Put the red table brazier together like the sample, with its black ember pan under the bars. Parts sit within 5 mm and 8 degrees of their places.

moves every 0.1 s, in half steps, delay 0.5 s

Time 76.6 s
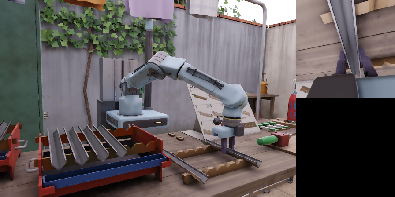C506 R579569428500600500411500454029e514487467

R474454491
R449456484e452464494
R425456476e433462489
R415460473
R407462470502500501500
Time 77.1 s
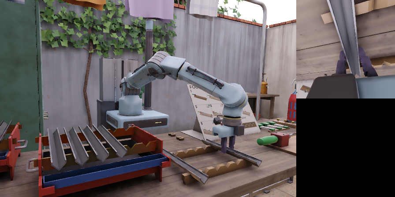C506 R579567428500600500411500454028e514486467

R409464471503500502500
R407466470
R405466470502498501500e433474502
R406466471502498501500e435478503
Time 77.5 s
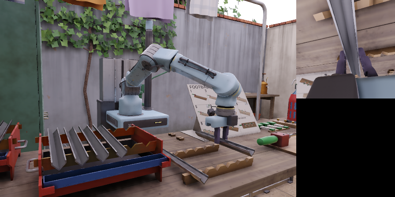C506 R569557425500600500411500454028e504478466

R407466470502500501500e441480505
R409466471502500501500e444482508
R405466470502500501500
R405464470502500501500
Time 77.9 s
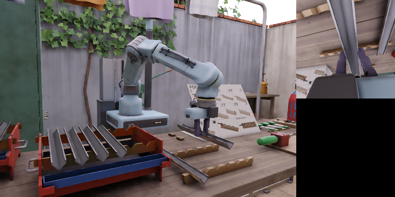C506 R548549418499600501411500454028e489470466

R406466468502500501500
R406468468503500502500
R407472470e459498504
R403480469502500501500e456506502
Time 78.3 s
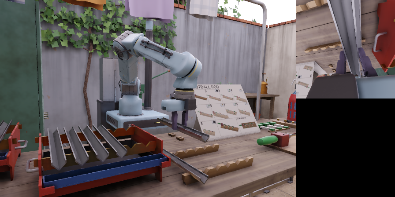C506 R528542412499600502411500454028e476465468

R405496470502500501500e461512498
R424524475e468522493
R449544484
R473536492
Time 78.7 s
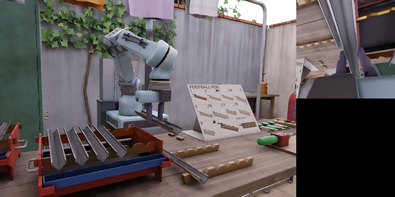C506 R507535405498600504411500454028e466462470

hold
hold
hold
R501512498
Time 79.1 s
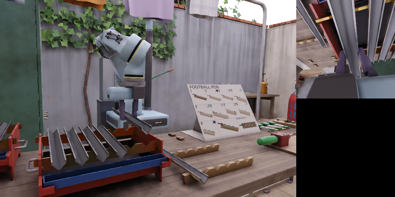C506 R487534399497600505412500453028e457465469

R501524498500500497500
R501526498
R500520500
R500518500
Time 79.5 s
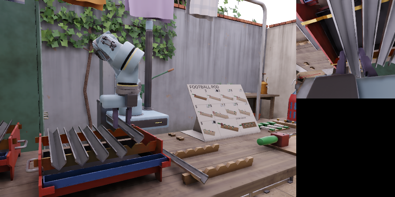C506 R484539398497600505412500453028e455467469

R500518500
R499512502
hold
hold
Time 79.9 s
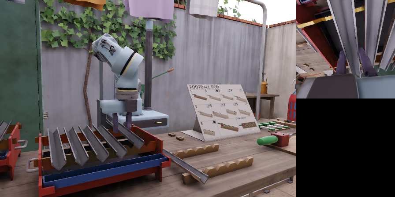C506 R484543398498600505411501453028e454469468

hold
R500500500500500500510
R500500500500500500505
hold
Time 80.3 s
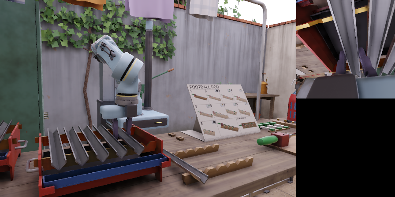C506 R484546398498600505412501453028e454470467

hold
R501490498
R506470499
R520454503500500500503
R548450506
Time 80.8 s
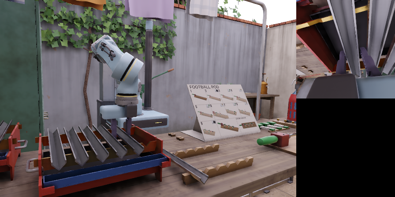C506 R484546398498600505412501453036e454470467

R572462507498500499500e536486499
R588480507496500499500e541494496
R594494509e549500495
R598504510497500498500
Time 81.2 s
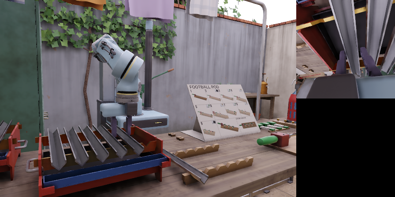C506 R484544398498600505412500453033e455469468

R596518510497500498500
R585536507496500499500
R574558506
R554576506
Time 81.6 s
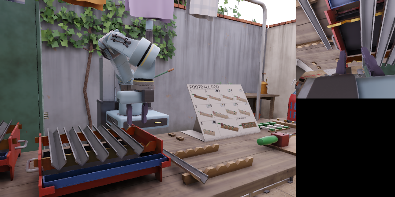C506 R499535399499600503411500453036e462466468

R535584504e516552479
R519584502
R507564500501500498500
R502528501
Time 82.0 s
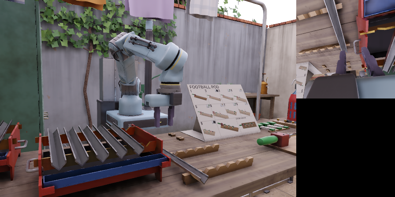C506 R519539401499600500411500453036e474468466

hold
R500498500
hold
R500510500
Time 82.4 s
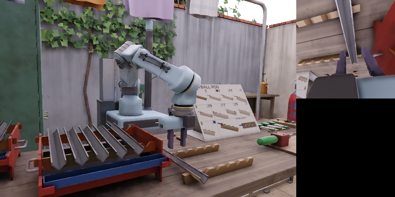C506 R528557402499600500412499453036e479479461

R500528500
R498536499
R497532498
R496520499
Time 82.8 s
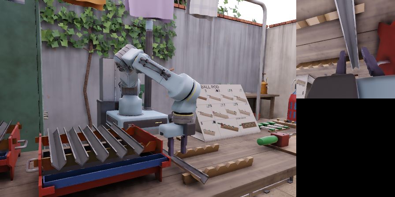C506 R528561402500600501411500453036e480481461

R498510499
hold
hold
hold
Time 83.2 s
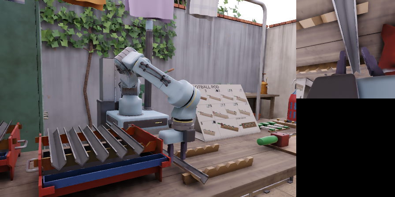C506 R528566402500600501412500453036e480484460

R500500500500500500464
hold
hold
hold
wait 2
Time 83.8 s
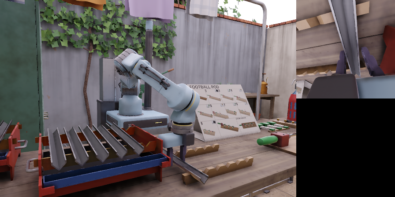C506 R528568402500600501411500453036e480485459

R500490500
R500474500
R498456499
R498440499
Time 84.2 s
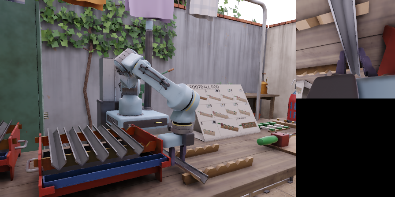C506 R528568402500600501411500454028e480485459

R494424501e492458514
R486412502499500502500e487452518
R473412502
R460416503
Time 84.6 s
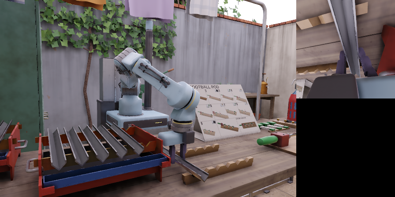C506 R528566402500600501412500453028e480484460

R443428502503500502500
R426450504506500502500
R412470503506500502500
R404488504506500502500e440486512
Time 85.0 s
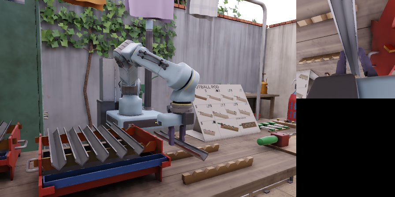C506 R526550401500600500411500454028e478475463

R416510504
R438532503502500501500
R460534503
hold
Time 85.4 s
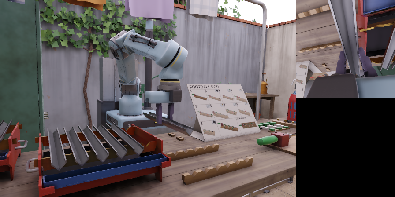C506 R514535402498600502411499454028e471465468

R497502500
hold
hold
R500512500500498500500
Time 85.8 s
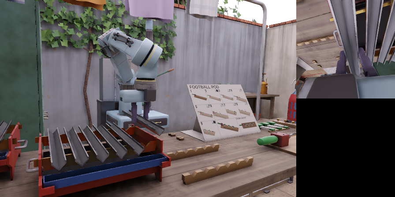C506 R496536403498600505411500453028e460463470

R500524500
R500528500
R500522500
R500520500
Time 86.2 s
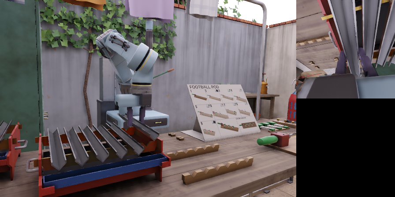C506 R494539403497600505412500453028e458464470

R500518500
R500510500
hold
hold
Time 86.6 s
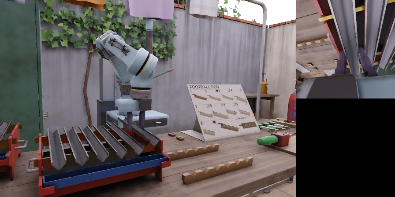C506 R494543403497600505412500453028e458466469

R500500500501500498510
R501500498501500498505
R501500498500500500500
hold
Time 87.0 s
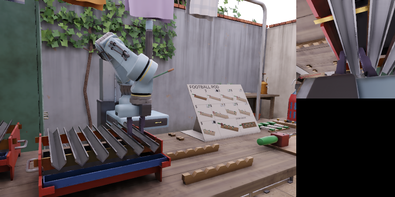C506 R494546403497600505412500453028e458467468

R502488501
R503466502499500502500
R504440501e503472515
R503418500e503468520
